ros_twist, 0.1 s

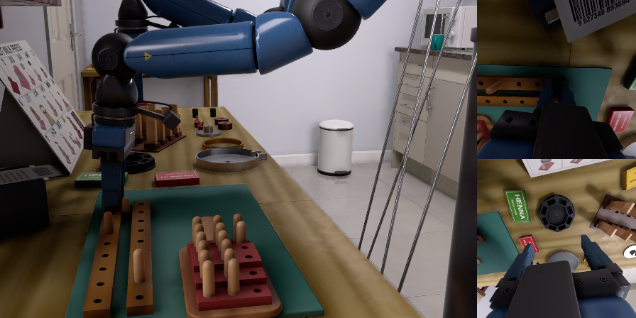R 582 -261 166, 0 0 -100, 0 -100 0, 94. L 624 42 39, 9 -1 -100, -16 -99 0, 19. Base. Camera 569 869 316, -18 -95 -26, -98 18 0

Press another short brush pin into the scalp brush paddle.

right_twist: {linear: {x: 0.000, y: 0.000, z: 0.000}, angular: {x: 0.00, y: 0.00, z: 0.00}}
right_gripper: {position: 0.094}
left_twist: {linear: {x: 0.000, y: 0.000, z: 0.000}, angular: {x: 0.00, y: 0.00, z: 0.00}}
left_gripper: {position: 0.000}
cmd_vel: {linear: {x: 0.000, y: 0.000}, angular: {z: 0.00}}
